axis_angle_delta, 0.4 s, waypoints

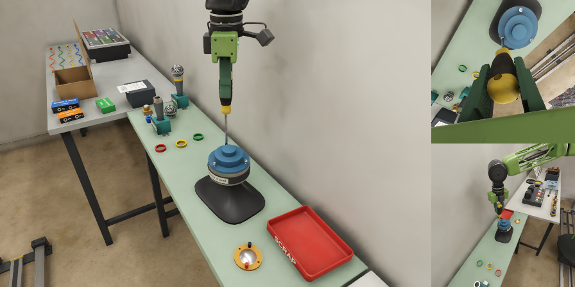R 1031 -82 277, 0 0 -100, -96 -28 -1, 32. Base. Camera 504 -286 530, 75 33 -57, 39 -92 -2

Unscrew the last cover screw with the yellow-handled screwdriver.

position: 0.0 0.0 -0.2; rotation: 0.00 0.01 1.00 4.1; gripper: 0.0
base: 0.0 0.0 0.0
